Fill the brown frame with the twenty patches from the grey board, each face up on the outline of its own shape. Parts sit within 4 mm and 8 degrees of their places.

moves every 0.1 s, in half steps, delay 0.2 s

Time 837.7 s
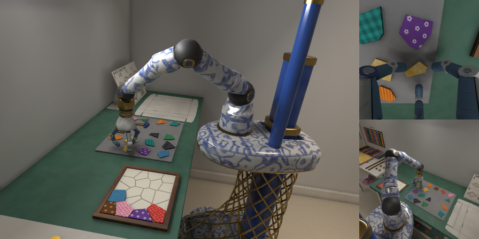C523 R451641493500600500439500421056t500464637i531518638m469518637e508531462

hold
R502508499500498500500t500504496i495497495m505498495
R506518498500496500500t500505495i491495495
R506520500500496500500i496498496m504498496
R503520500i497499499m504498499
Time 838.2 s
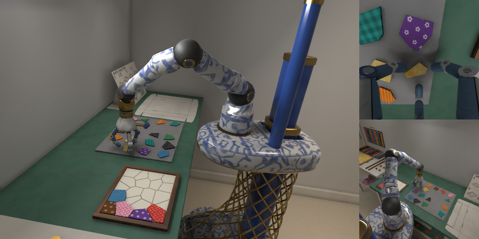C523 R451643493500600500440500420051t500466635i529516635m471517635e508531462

R502514499i498499500m504497500
R500506500t500501500
Rt500502500
Rt500503500
R500500500t500503500
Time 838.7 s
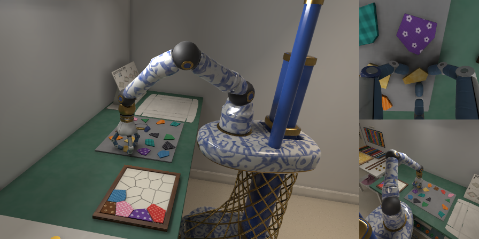C523 R452647493500600500441500419041t500469632i524514633m477513633e507533462

Ri498499499m501499500
Rt500502500m502499500
Rt500505500i495497500m504498500
Rm504498500
Rt500504500i496498500m504498500
Rt500503500i495497500m504498500
